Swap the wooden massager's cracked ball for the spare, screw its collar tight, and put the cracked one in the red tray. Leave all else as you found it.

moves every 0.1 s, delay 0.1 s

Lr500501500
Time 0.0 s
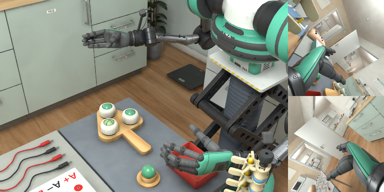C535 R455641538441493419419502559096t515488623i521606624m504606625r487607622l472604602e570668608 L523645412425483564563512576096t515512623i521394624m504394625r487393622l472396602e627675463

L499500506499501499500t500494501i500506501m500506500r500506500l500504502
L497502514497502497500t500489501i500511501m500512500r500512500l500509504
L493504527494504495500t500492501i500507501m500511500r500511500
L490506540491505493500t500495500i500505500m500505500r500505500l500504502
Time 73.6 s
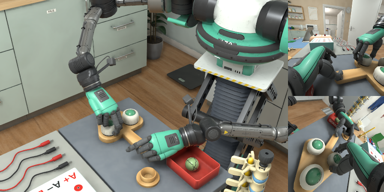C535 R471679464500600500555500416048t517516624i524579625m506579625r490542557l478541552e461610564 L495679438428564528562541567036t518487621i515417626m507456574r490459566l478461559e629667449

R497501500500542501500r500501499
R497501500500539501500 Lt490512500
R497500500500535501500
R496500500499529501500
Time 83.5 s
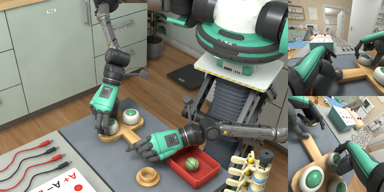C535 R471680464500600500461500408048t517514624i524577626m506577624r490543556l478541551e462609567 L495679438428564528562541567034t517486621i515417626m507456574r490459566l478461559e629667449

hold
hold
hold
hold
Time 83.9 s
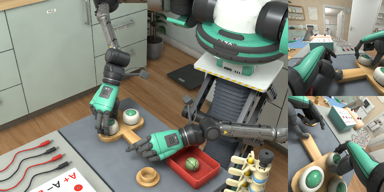C535 R471680464500600500461500408048t517514624i524577626m506577624r490543556l478541551e462609567 L495679438428564528562541567034t517486621i515417626m507456574r490459566l478461559e628667449

hold
hold
hold
hold
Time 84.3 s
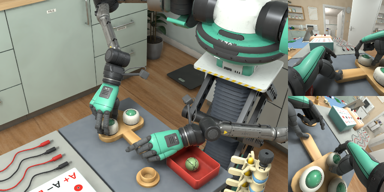C535 R471680464500600500461500408048t517514624i524577626m506577624r490543556l478541551e462609567 L495679438428564528562541567034t517486621i515417626m507456574r490459566l478461559e628667449

Lt490514500
hold
hold
hold
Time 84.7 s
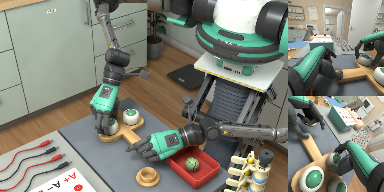C535 R471680464500600500461500408048t517514625i524577626m506577624r490543556l478541551e462609567 L495679438428564528562541567034t517486621i515417626m507456574r490459566l478461559e629667449

hold
hold
hold
hold
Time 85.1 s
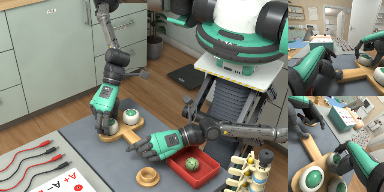C535 R471680464500600500461500408048t517514625i524577626m506577624r490543556l478541551e462609567 L495679438428564528562541567034t517486621i515417626m507456574r490459566l478461559e629667449

hold
hold
hold
hold
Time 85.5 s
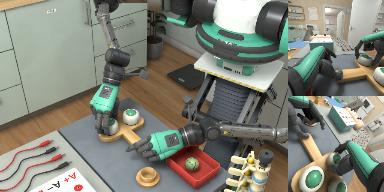C535 R471680464500600500461500408048t517514625i524577626m506577624r490543556l478541551e462609567 L495679438428564528562541567034t517486621i515417626m507456574r490459566l478461559e629667449

hold
hold
hold
hold
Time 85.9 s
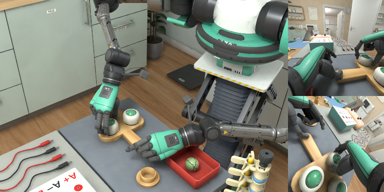C535 R471680464500600500461500408048t517514625i524577626m506577624r490543556l478541551e462609567 L495679438428564528562541567034t517486621i515417626m507456574r490459566l478461559e629667449

hold
hold
hold
hold
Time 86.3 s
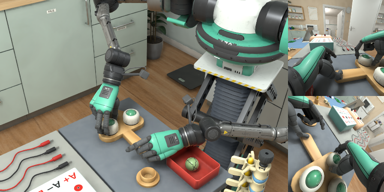C535 R471680464500600500461500408048t517514625i524577626m506577624r490543556l478541551e462609567 L495679438428564528562541567034t517486621i515417626m507456574r490459566l478461559e629667449

hold
hold
hold
hold
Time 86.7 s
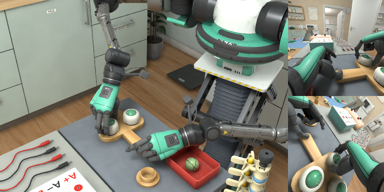C535 R471680464500600500461500408048t517514625i524577626m506577624r490543556l478541551e462609567 L495679438428564528562541567034t517486621i515417626m507456574r490459566l478461559e629667449

hold
hold
hold
hold
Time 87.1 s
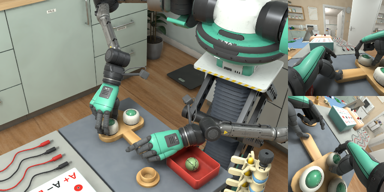C535 R471680464500600500461500408048t517514625i524577626m506577624r490543556l478541551e462609567 L495679438428564528562541567034t517486621i515417626m507456574r490459566l478461559e629667449

hold
Lt491514499
hold
hold
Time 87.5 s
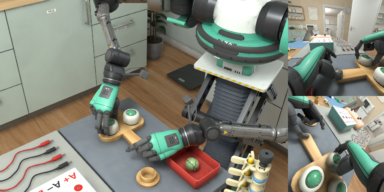C535 R471680464500600500461500408048t517514625i524577626m506577624r490543556l478541551e462609567 L495679438428564528562541567034t517486621i515417626m507456574r490459566l478461559e629667449

hold
hold
hold
hold
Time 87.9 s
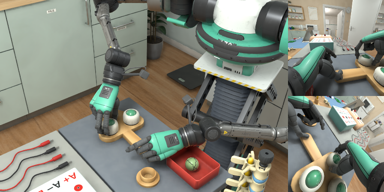C535 R471680464500600500461500408048t517514625i524577626m506577624r490543556l478541551e462609567 L495679438428564528562541567034t518486620i515417626m507456574r490459566l478461559e629667449

hold
hold
Lt490514500
Rm500486497
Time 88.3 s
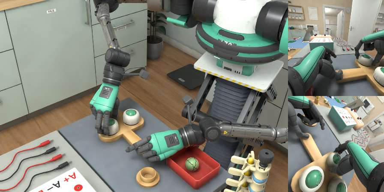C535 R471680464500600500461500408048t517514625i524577626m506577624r490543556l478541551e462609567 L495679438428564528562541567034t518486620i515417626m507456574r490459566l478461559e628667449

hold
hold
hold
hold
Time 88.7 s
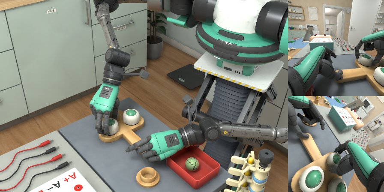C535 R471679464500600500461500408048t517514625i524577626m506577625r490543556l478541551e462609567 L495679438428564528562541567034t517486621i515417626m507456574r490459566l478461559e629667449

hold
hold
hold
hold
